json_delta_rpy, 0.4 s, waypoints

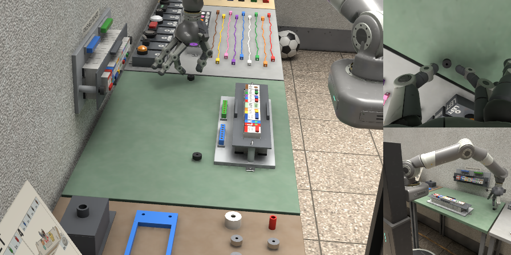R 576 -469 48, -1 0 -100, 86 52 0, 40, tips 0 -33 176, 30 124 157, 0 31 178, -30 124 157. Camera 417 1530 837, 7 -89 -45, -100 -9 4

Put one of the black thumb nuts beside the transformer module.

{"arm": {"position": {"x": -0.1, "y": 0.8, "z": -20.3}, "rotation": {"roll": 0.0, "pitch": -0.5, "yaw": -1.6}, "thumb": {"thumb_x": 0.0, "thumb_y": 2.0, "thumb_z": 0.0}, "index": {"index_x": 0.0, "index_y": 0.1, "index_z": -0.1}, "middle": {"middle_x": 0.0, "middle_y": -1.8, "middle_z": 0.0}, "ring": {"ring_x": 0.0, "ring_y": 0.1, "ring_z": -0.1}}}
